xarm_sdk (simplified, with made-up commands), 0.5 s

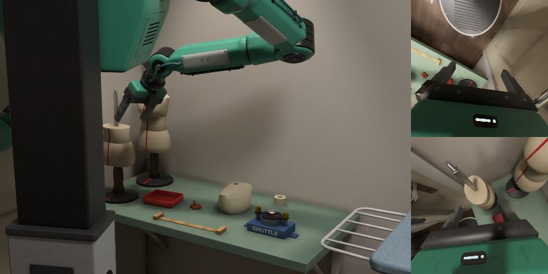R 516 47 261, 22 54 -81, 80 -58 -16, 85. L 297 135 198, 0 0 -100, 0 100 0, 110. Base. Camera -1189 -468 659, 95 16 -25, 17 -99 1
right.set_servo_cartesian([515.9, 47.4, 260.7, -168.9, -34.0, 48.0])
right.set_gripper_position(655)
left.set_servo_cartesian([297.3, 135.2, 198.4, 180.0, -0.2, 180.0])
left.set_gripper_position(850)
base.move(0.0, 0.0, 0.0)

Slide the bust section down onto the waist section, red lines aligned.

right.set_servo_cartesian([507.1, -18.0, 252.6, -143.8, -41.8, 28.0])
right.set_gripper_position(850)
left.set_servo_cartesian([297.3, 134.8, 198.4, 180.0, -0.1, 180.0])
